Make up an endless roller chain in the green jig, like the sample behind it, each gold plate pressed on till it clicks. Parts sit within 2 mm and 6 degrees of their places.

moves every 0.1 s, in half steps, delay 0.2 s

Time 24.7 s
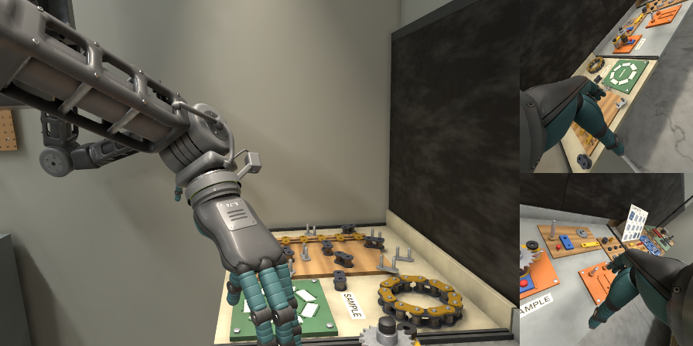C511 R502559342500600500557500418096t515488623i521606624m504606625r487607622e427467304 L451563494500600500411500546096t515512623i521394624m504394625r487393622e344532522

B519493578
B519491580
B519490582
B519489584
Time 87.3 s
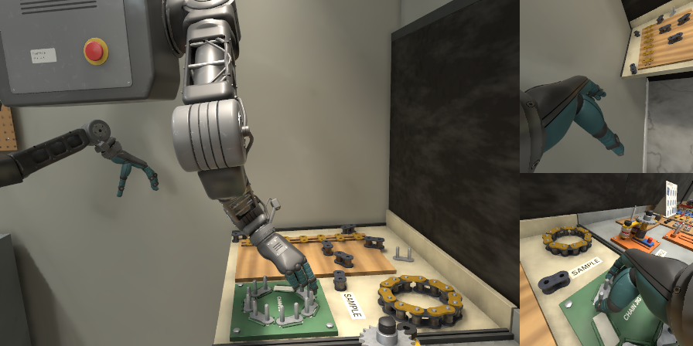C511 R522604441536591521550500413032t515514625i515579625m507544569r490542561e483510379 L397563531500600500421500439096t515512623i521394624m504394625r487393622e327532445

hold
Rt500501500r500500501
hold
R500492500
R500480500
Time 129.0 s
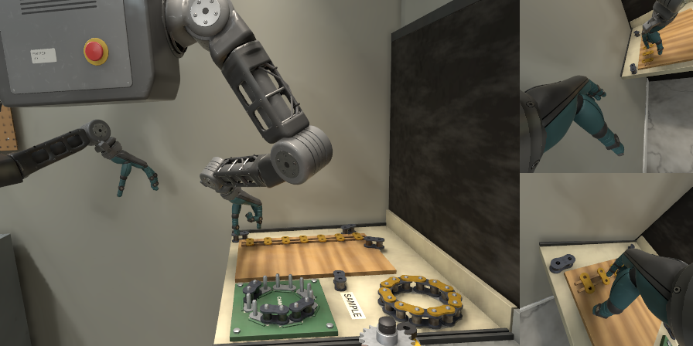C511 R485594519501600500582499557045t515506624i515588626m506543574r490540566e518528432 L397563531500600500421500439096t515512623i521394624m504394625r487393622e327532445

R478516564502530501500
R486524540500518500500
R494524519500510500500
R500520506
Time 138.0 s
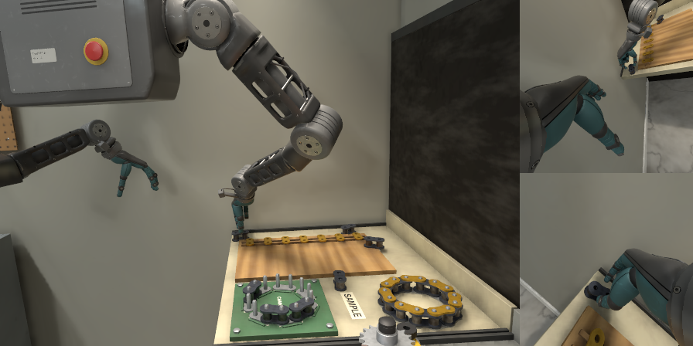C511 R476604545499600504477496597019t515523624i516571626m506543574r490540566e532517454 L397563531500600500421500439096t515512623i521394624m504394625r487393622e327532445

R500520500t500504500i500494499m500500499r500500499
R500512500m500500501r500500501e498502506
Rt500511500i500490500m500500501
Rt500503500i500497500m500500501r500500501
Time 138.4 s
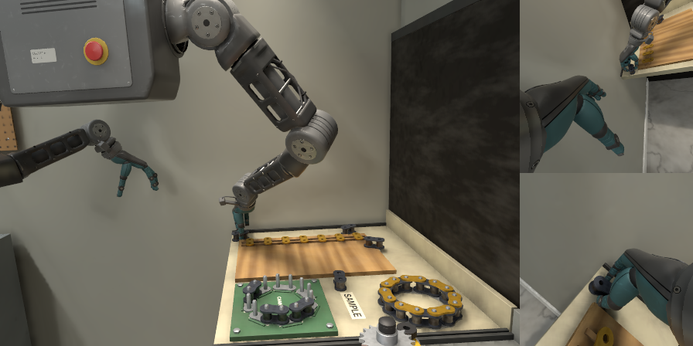C511 R476609545498600505477495597017t515524624i516569625m506543574r490540566e529519454 L397563531500600500421500439096t515512623i521394624m504394625r487393622e327532445

Rt500504499i500497499m500500499r500500499
Rt500503498i500497498m500500497r500500497
Rt500506499i500495499
Rm500500497r500500497
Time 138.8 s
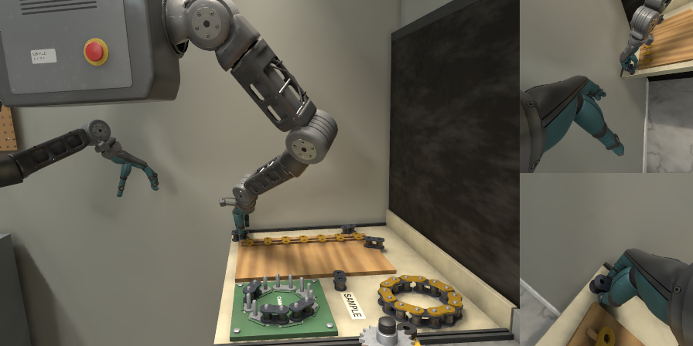C511 R476610545498600505477495597007t515530624i516562625m506543574r490540566e530519454 L397563531500600500421500439096t515512623i521394624m504394625r487393622e327532445

R500488500t500503500m500500497r500500497
R500472500t501504499i501496499m500500497
R500446500t501506498i501494498m500500497r500501497
R503428497t501507498i501493498m500500497
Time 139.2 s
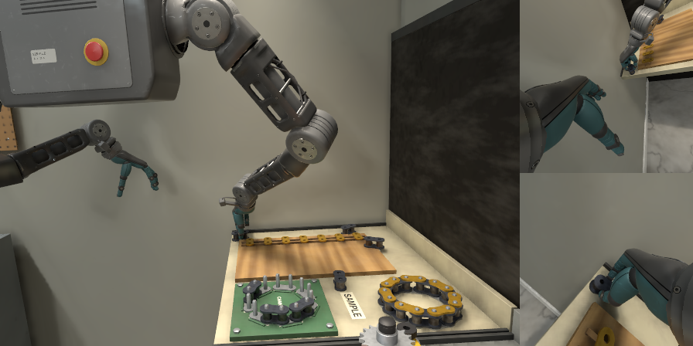C511 R476609545498600504477495597002t515534623i516559624m506543571r490540562e530519454 L397563531500600500421500439096t515512623i521394624m504394625r487393622e327532445

R510434482500504500500t500508498i501492498m500500497r500501497
R516454463500510500500t500508498i501491497m500500497
R525478432500518500500t500509498m500500497r500501498
R537492409500524500500m500501498r500501498
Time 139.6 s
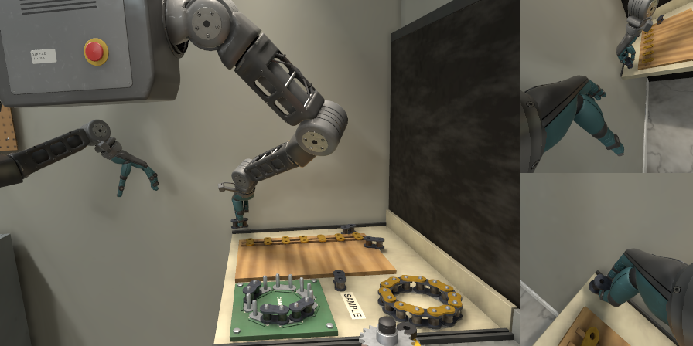C511 R477596544498600505478495598001t515535623i516559624m507544567r490541559e536514452 L397563531500600500421500439096t515512623i521394624m504394625r487393622e327532445

R544498390501528498500t501509497m500501498e528466417
R546498384501532498500e527458418
R547500383500532500500
R547500383500532500500
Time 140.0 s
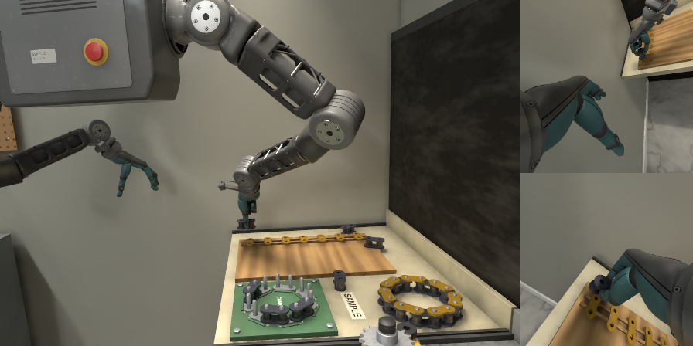C511 R485593525499600505495495600001t515535623i516559624m507544564r490543557e542508436 L397563531500600500421500439096t515512623i521394624m504394625r487393622e327532445

R547500383500532500500
R547500383500532500500
R547500381500532500500e521438467
R547498383500532500500e520440481
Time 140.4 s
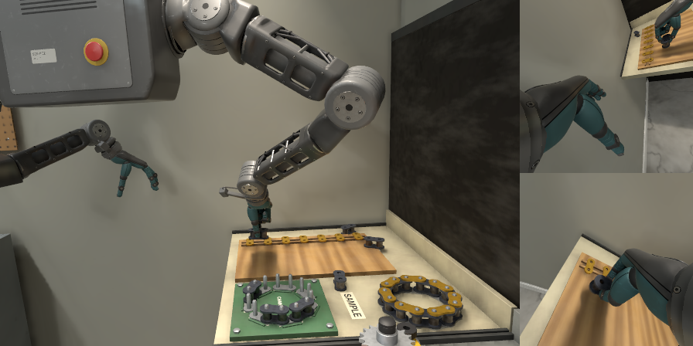C511 R495593500501600505519495598001t515535623i516558624m507545563r490543556e547497421 L397563531500600500421500439096t515512623i521394624m504394625r487393622e327532445

R549500383500532500500
R549500383500532500500
R546500384499532497500
R543500394499530497500e511470505
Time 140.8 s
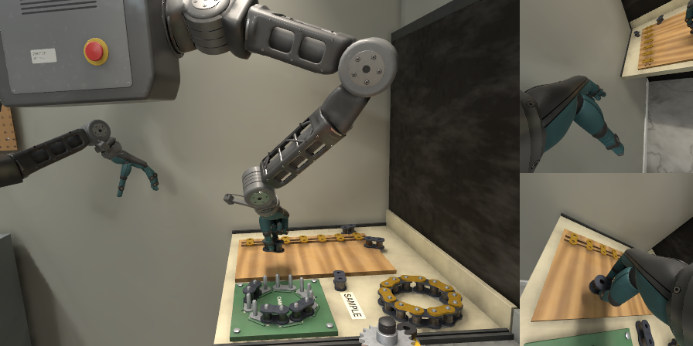C511 R506593475501600505541495591001t515535623i516558624m507545563r490543556e552484415 L397563531500600500421500439096t515512623i521394624m504394625r487393622e327532445

R535506414500524500500e508482509
R527510441500516500500
R513514464498510499500
R505512485
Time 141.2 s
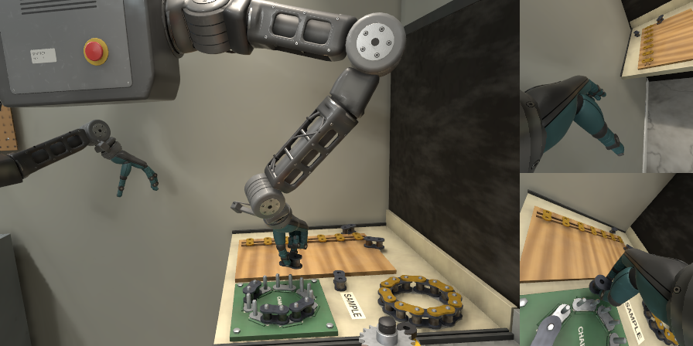C511 R515594452503600505560495580001t515535623i516558624m507545563r490543556e554477416 L397563531500600500421500439096t515512623i521394624m504394625r487393622e327532445

hold
R500502500
hold
hold
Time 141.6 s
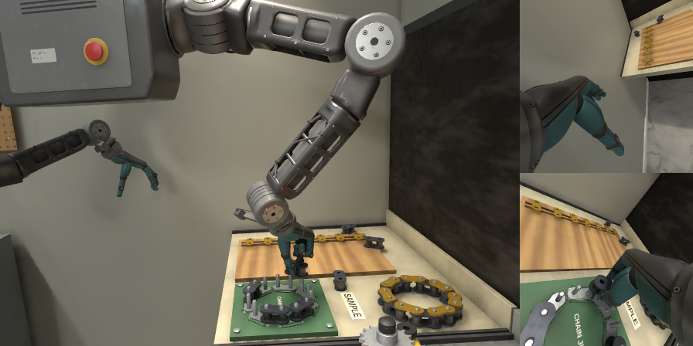C511 R517596447503600504563495577001t515535623i516558624m507545563r490543556e553478414 L397563531500600500421500439096t515512623i521394624m504394625r487393622e327532445

hold
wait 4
R500502500
R500508500501500503500
R500508500
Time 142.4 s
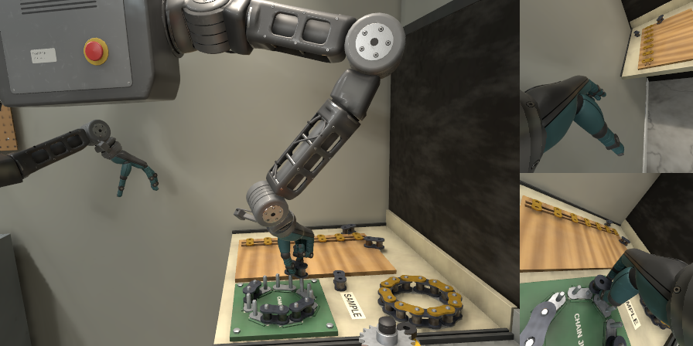C511 R517597447503600504563495577001t515535623i516558624m507545563r490543556e553478414 L397563531500600500421500439096t515512623i521394624m504394625r487393622e327532445

R500506500
R501506503
R501504503
R501506503t502509498r500501499
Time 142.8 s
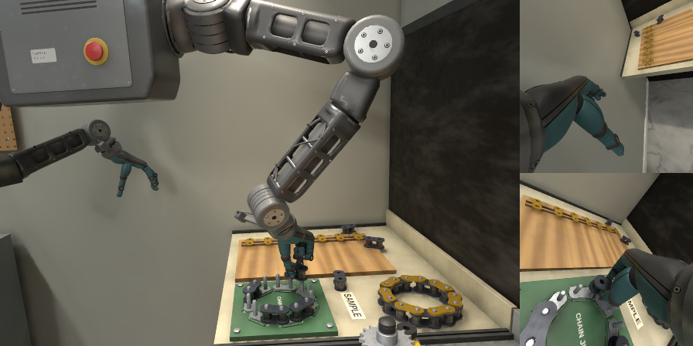C511 R517598447502600504563495577001t515535623i516558624m507545563r490543556e553479413 L397563531500600500421500439096t515512623i521394624m504394625r487393622e327532445

R500510500
R500516500
R500522500
R500524500
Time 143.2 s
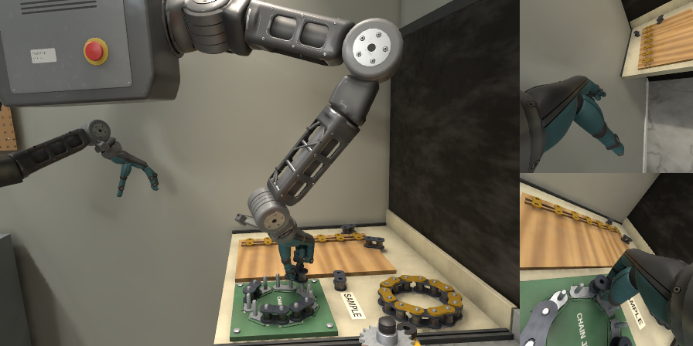C511 R517600448502600504563495577001t515535623i516558624m507545563r490544555e552480412 L397563531500600500421500439096t515512623i521394624m504394625r487393622e327532445

R500524500
R500518500
R502512501t501507498i501493498
Rt500502499i500498499
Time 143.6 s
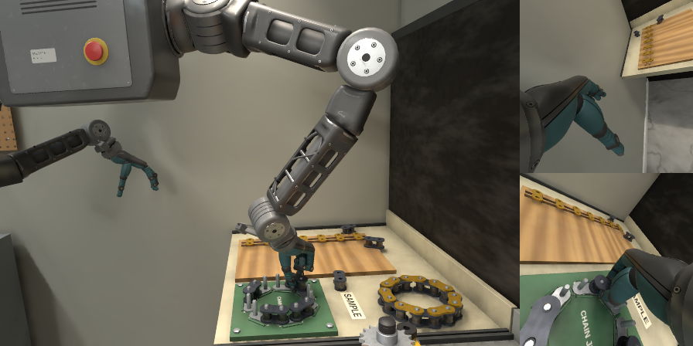C511 R517606448502600504563495577001t515535623i516558624m507545563r490544555e549484410 L397563531500600500421500439096t515512623i521394624m504394625r487393622e327532445

Rt500499500i500501500
R500502500t500497500i500503500
Rt500495500i500505500
Rt500489501i499510501m500500502r500498504
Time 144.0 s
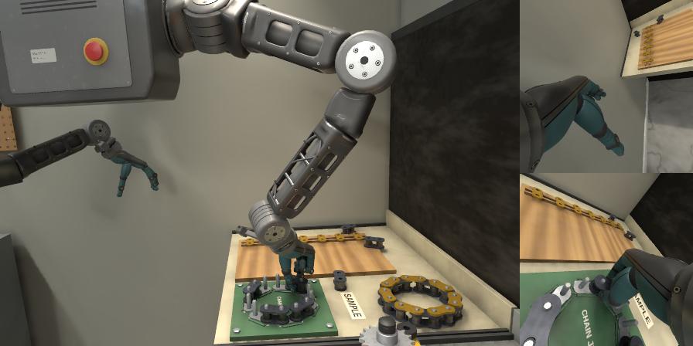C511 R517607448502600504563495577003t515534623i516559624m507545563r490544555e549485409 L397563531500600500421500439096t515512623i521394624m504394625r487393622e327532445

Rt500488501m500499507r500497506
Rt500492501m500500507r500498507
Rt500498500i500502500m500500506r500499506
Ri500501500m499500505r500499504
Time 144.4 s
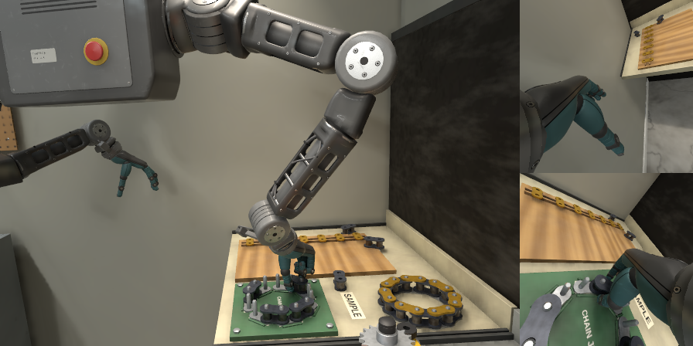C511 R517607448502600504563495577018t515523624i515569625m507544567r490541560e549485409 L397563531500600500421500439096t515512623i521394624m504394625r487393622e327532445

R500498500t500501500r500500503
R500488500
R500474500m500500501r500500501
R503458503
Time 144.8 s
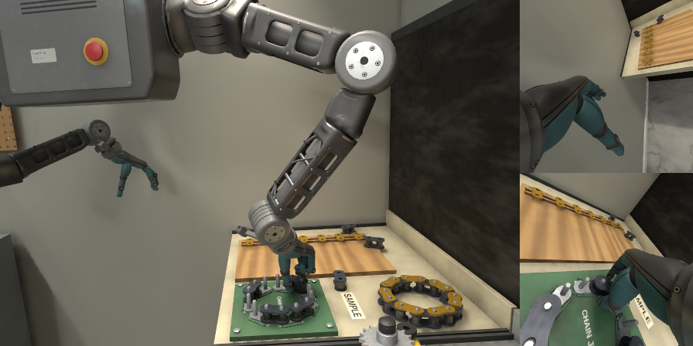C511 R517606448502600504563495577019t515523624i515571625m506544573r490540565e549485409 L397563531500600500421500439096t515512623i521394624m504394625r487393622e327532445

R510446509
R525456522500498500500
R541474538500496500500
R559488558500492500500
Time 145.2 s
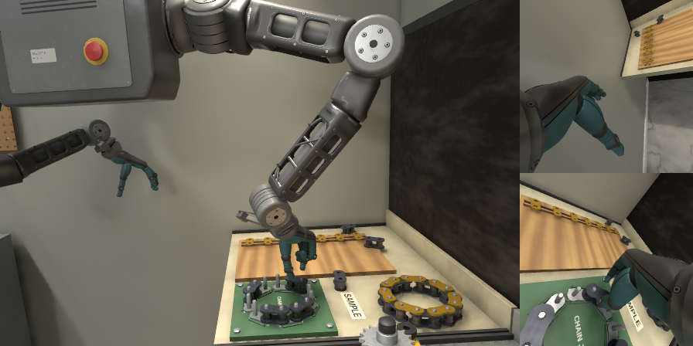C511 R518597449502600504563496578019t515523624i515571625m506543574r490540566e553478414 L397563531500600500421500439096t515512623i521394624m504394625r487393622e327532445

R576496572500490500500
R586500581500490500500
R588500582500492500500
R590498582500490500500
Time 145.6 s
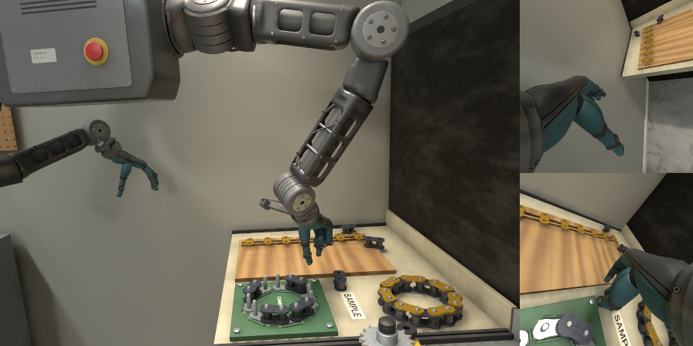C511 R532595462502600504558496581019t515523624i515571625m506543574r490540566e558470424 L397563531500600500421500439096t515512623i521394624m504394625r487393622e327532445

R590498582500490500500
R590500582500490500500
R588500582500490500500
R590500582500490500500
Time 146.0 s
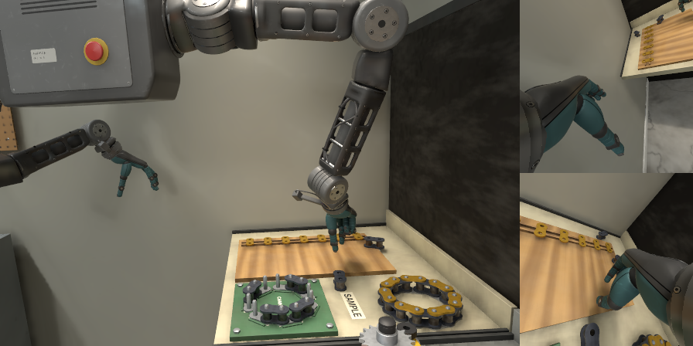C511 R551595480501600504552496585019t515523624i515571625m506543574r490540566e560464432 L397563531500600500421500439096t515512623i521394624m504394625r487393622e327532445

R588500582500492500500
R585500577501492498500
R579500570501492498500
R562506557500492500500
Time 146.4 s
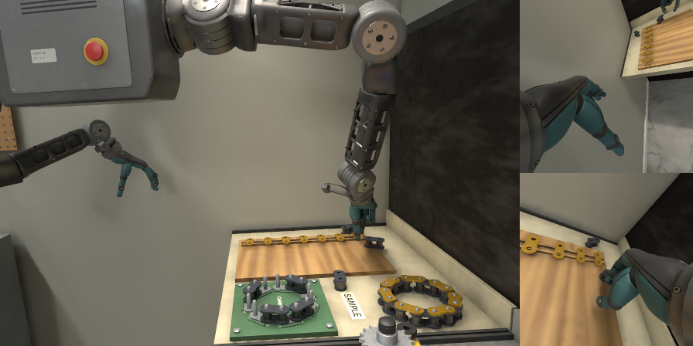C511 R570595498501600504546496589019t515523624i515571625m506543574r490540566e559467431 L397563531500600500421500439096t515512623i521394624m504394625r487393622e327532445

R543510543
R524512524
R510510509501498498500
R502506501
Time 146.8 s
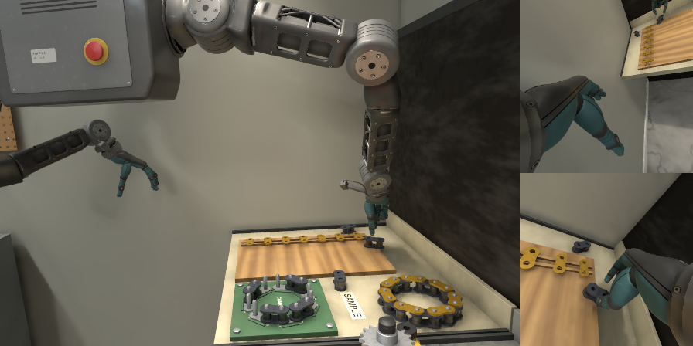C511 R582596509500600504542496591019t515523624i515571625m506543574r490540566e557477431 L397563531500600500421500439096t515512623i521394624m504394625r487393622e327532445

R500502500
hold
hold
hold
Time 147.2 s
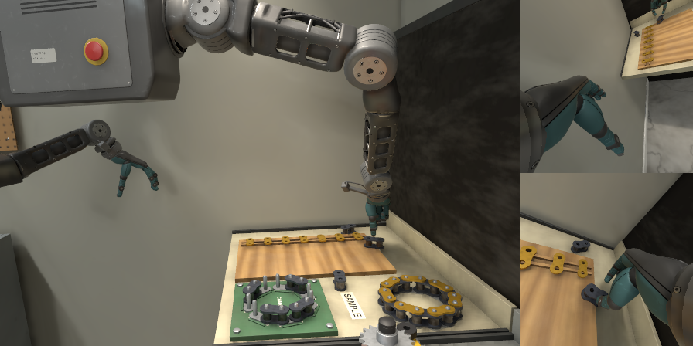C511 R583597510501600505541496591019t515523624i515571625m506543574r490540566e557479432 L397563531500600500421500439096t515512623i521394624m504394625r487393622e327532445

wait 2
R499512497500502500500
R499524497500504500500
R497532497
R498532499
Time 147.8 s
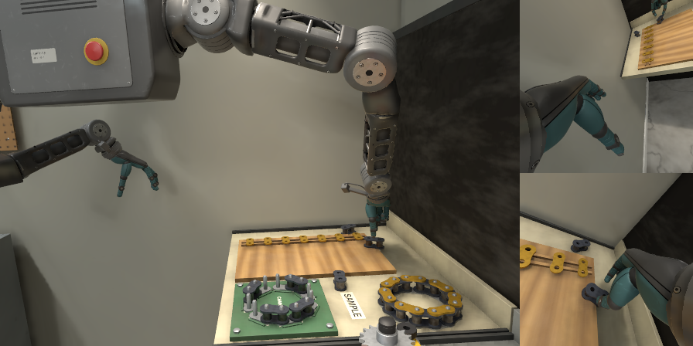C511 R583599509501600504542496591019t515523624i515571625m506543574r490540566e556480431 L397563531500600500421500439096t515512623i521394624m504394625r487393622e327532445

R500532500
R500528500
R500518500t500505499i500496499r500500499
R500510500t500505500i500496500r499500500
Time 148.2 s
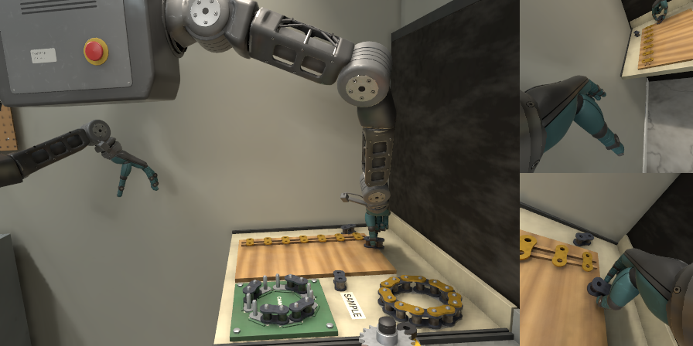C511 R582606509501600505543496590019t515523624i515571625m506543574r490540566e554487432 L397563531500600500421500439096t515512623i521394624m504394625r487393622e327532445

Rt500511500i500489500r500500501
R500502500t500510501r500500501
Rt500501500i500499500
Rt501505498i501497498m500500499r500500498
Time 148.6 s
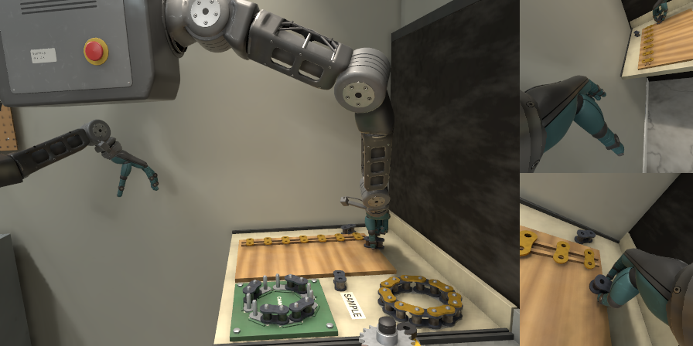C511 R582608509501600504543496590009t515530624i515564625m506543574r490540566e553490432 L397563531500600500421500439096t515512623i521394624m504394625r487393622e327532445

Rt501505497i501497498m500500497r500500497
R500500500t500508498i500494499r500500497
R500488500m500500497r500500497
R500472500t500505499i501494499m500500497r500500497
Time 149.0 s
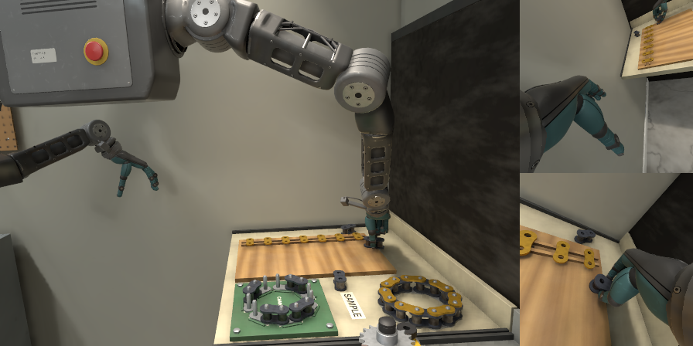C511 R582608509501600504543496590003t516534623i516560624m506544572r490540564e553490432 L397563531500600500421500439096t515512623i521394624m504394625r487393622e327532445

R501450498500502500500t500507498i501493498m500500497r500500497
R496438492500504500500t501508498i501492498m500500497r500500497
R480448475500510500500t501509498i501491497m500500497r500501497e522426496
R462468455500518500500t501510498i501490497m500500497e517432499
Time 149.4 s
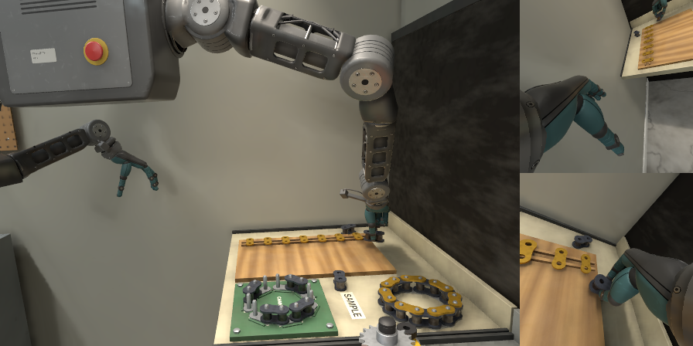C511 R582600509501600505544495590001t515535623i516559625m506544568r490540561e555484431 L397563531500600500421500439096t515512623i521394624m504394625r487393622e327532445

R443486434500528500500t501510497m500500497r500501498
R432496416500536500500r500501498
R425500406500540500500i502490496m500501498
R422500401500542500500
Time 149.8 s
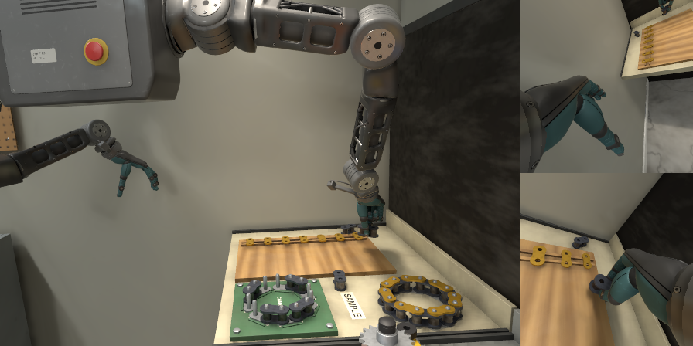C511 R573594497502600504558495581001t515536623i516559625m506544565r490541558e559470431 L397563531500600500421500439096t515512623i521394624m504394625r487393622e327532445

R422500401500542500500r500501499
R424500401500542500500
R422500401500542500500
R422500401500542500500
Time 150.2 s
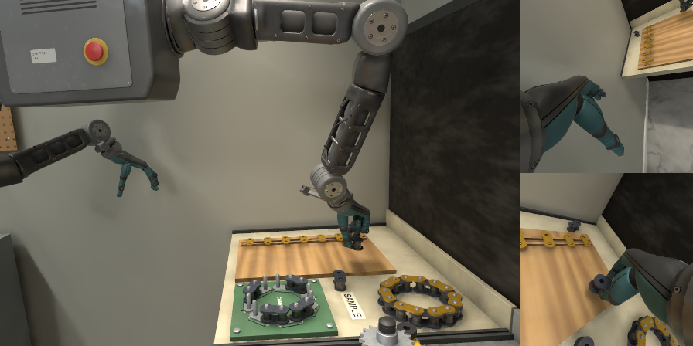C511 R556594476503600504580495560001t515536623i516559624m506545563r490543556e560465431 L397563531500600500421500439096t515512623i521394624m504394625r487393622e327532445

R422502401500542500500
R423500403500542500500
R423500403500540500500
R430500409500538500500
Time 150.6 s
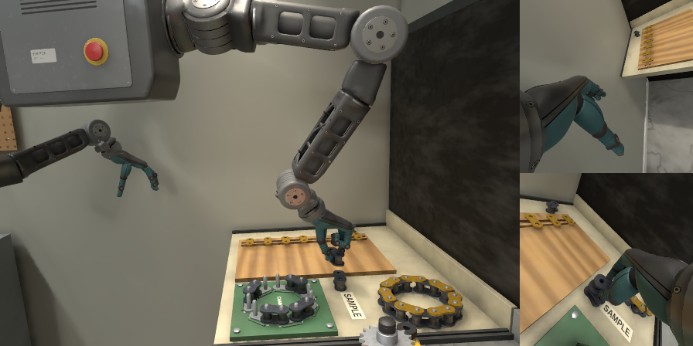C511 R540594454504600503595495532001t515536623i516559624m506545563r490543556e558471426 L397563531500600500421500439096t515512623i521394624m504394625r487393622e327532445

R441504425500532500500
R458510447498522499500
R475512471498512499500
R491510487500506500500
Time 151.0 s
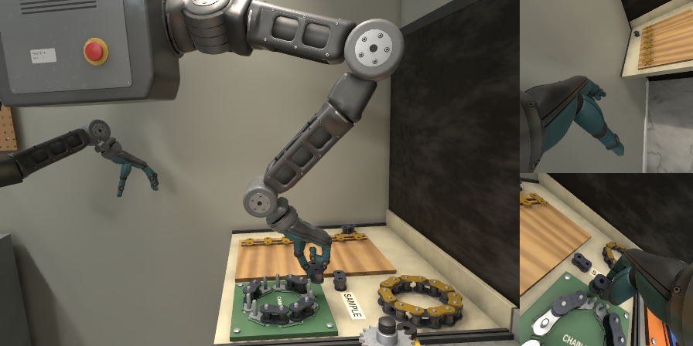C511 R526595437505600502600495506001t515536623i516559624m506545563r490543556e553479416 L397563531500600500421500439096t515512623i521394624m504394625r487393622e327532445

R499504496
hold
Rt502509497i501490497m500500499
hold
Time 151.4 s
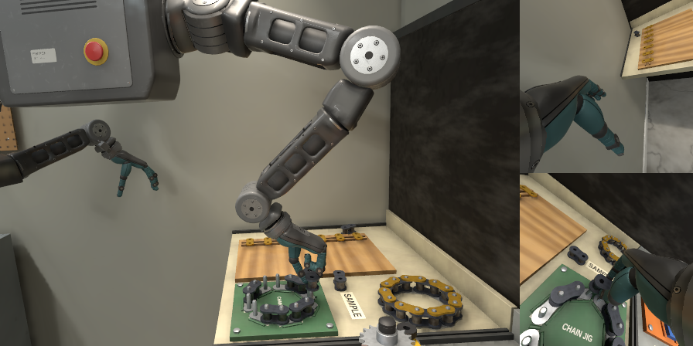C511 R524597434505600501600495502001t515536623i516559624m506545563r490543556e551483412 L397563531500600500421500439096t515512623i521394624m504394625r487393622e327532445

hold
hold
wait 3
R497504501
R496508501499500502500
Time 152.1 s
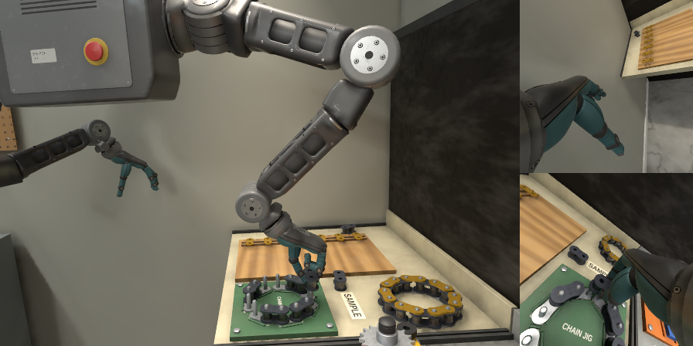C511 R524597434505600501600495502001t516536623i516559625m506545562r490543556e551483412 L397563531500600500421500439096t515512623i521394624m504394625r487393622e327532445

R496510501
R500508500
R504506501
R504504501
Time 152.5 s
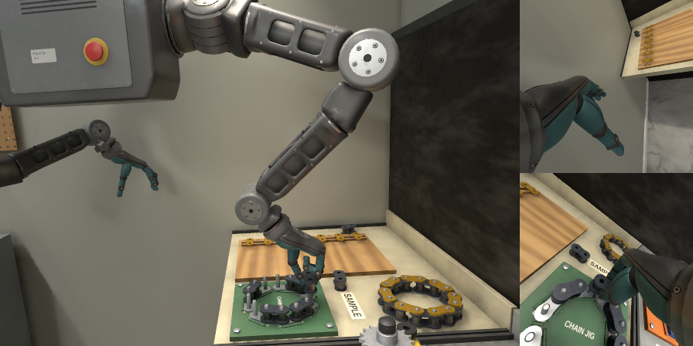C511 R523598434504600501600496502001t516536623i516559625m506545562r490543556e550484412 L397563531500600500421500439096t515512623i521394624m504394625r487393622e327532445

R502506501
R500510500
R498516499
R500522500
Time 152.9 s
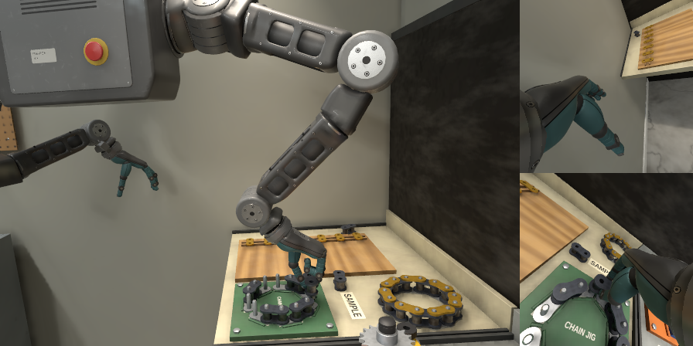C511 R523600434504600501600496502001t516536623i516559624m506545562r490543556e550484411 L397563531500600500421500439096t515512623i521394624m504394625r487393622e327532445

R500524500
R500522500
R500518500
R500512500t502507498i501493498
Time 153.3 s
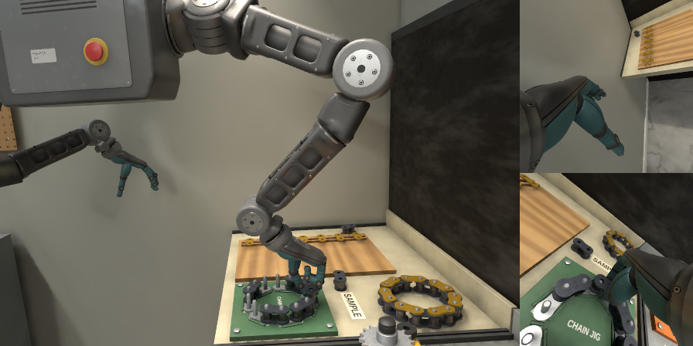C511 R523605434504600501600496502001t516536623i516559625m506545562r490543556e548488410 L397563531500600500421500439096t515512623i521394624m504394625r487393622e327532445

R500506500t500503499i500498499
Rt500499500i500501500
R500502500t500497500i500503500
Rt500494500i500505500
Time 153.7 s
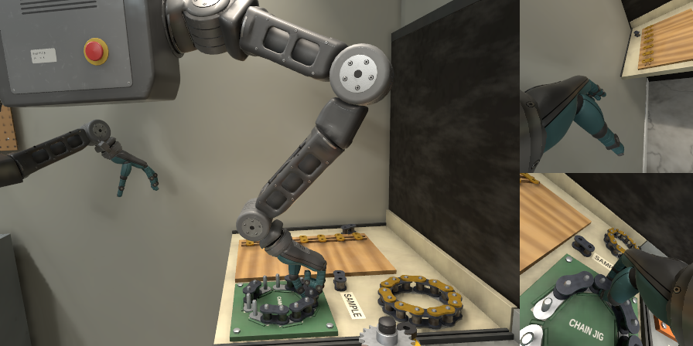C511 R523607434504600501600496502002t516536623i516560625m506545562r490543556e546490409 L397563531500600500421500439096t515512623i521394624m504394625r487393622e327532445

Rt500487501i500510500m500499505r500498504
Rt499486501i499508501m500499504r500499505
Rt499491501m500498508r500500506
R500498500t500498501m500499507r500499506
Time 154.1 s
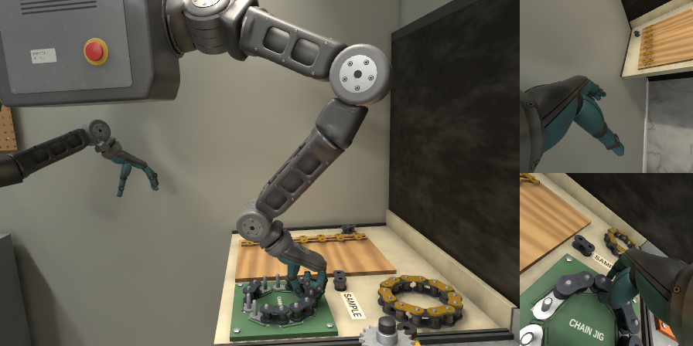C511 R523607434504600501600496502014t516527624i516567625m506544565r490542558e546490409 L397563531500600500421500439096t515512623i521394624m504394625r487393622e327532445

R500488500m500500503
R500476500m500500502r500499503
R503458503t500501500m500500502
R508446507500502500500m500500502r500500501
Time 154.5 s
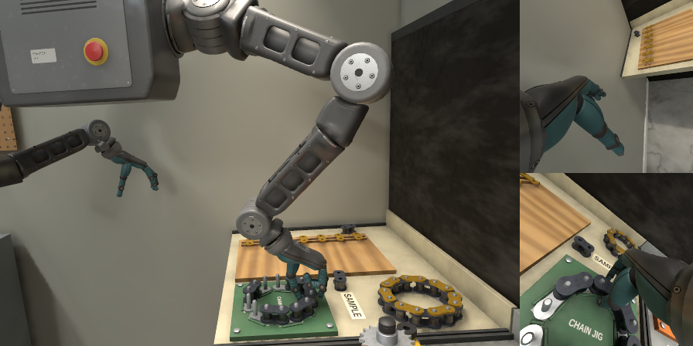C511 R523605434504600501600496502020t515522625i515571626m506543571r490541565e547489409 L397563531500600500421500439096t515512623i521394624m504394625r487393622e327532445

R522456524500504500500m500501502
R536474540500506500500
R554488561500508500500
R568496571499510502500
